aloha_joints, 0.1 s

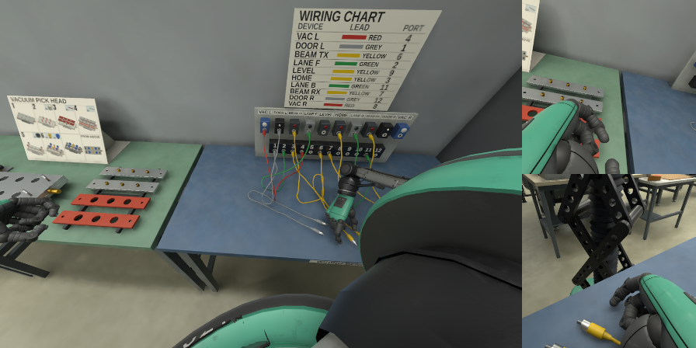R joints -6 66 -18 80 100 -101 -93, 176 -435 16, -56 -7 -83, -12 99 1, 45, tips 14 5 121, 15 88 122, 6 44 74, -10 41 66, -22 39 60. L joints 28 67 -29 87 121 -59 -3, 481 289 224, -22 -73 -65, -97 24 5, 11, tips 18 -28 106, 17 -65 108, 6 -43 74, -10 -40 66, -21 -39 60. Torso joints 386. Base. Head -28 45. Camera 79 -38 596, 61 -33 -72, -47 -88 1
[0.495, 1.178, -0.513, 1.524, 2.109, -1.023, -0.045, 0.12, 0.018, -0.028, 0.106, 0.017, -0.065, 0.108, 0.006, -0.043, 0.074, -0.010, -0.040, 0.066, -0.021, -0.039, 0.060, -0.110, 1.146, -0.307, 1.388, 1.745, -1.757, -1.627, 0.47, 0.014, 0.005, 0.121, 0.015, 0.088, 0.122, 0.006, 0.044, 0.074, -0.010, 0.041, 0.066, -0.022, 0.039, 0.060, 0.386, 0.000, 0.000, 0.000, -0.487, 0.784]

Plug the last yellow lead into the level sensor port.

[0.495, 1.177, -0.514, 1.524, 2.108, -1.024, -0.044, 0.12, 0.018, -0.027, 0.107, 0.017, -0.065, 0.108, 0.006, -0.043, 0.074, -0.010, -0.040, 0.065, -0.021, -0.039, 0.060, -0.120, 1.154, -0.302, 1.377, 1.748, -1.757, -1.645, 0.48, 0.014, 0.005, 0.121, 0.015, 0.088, 0.122, 0.006, 0.044, 0.074, -0.010, 0.041, 0.066, -0.021, 0.039, 0.059, 0.386, 0.000, 0.000, 0.000, -0.484, 0.784]
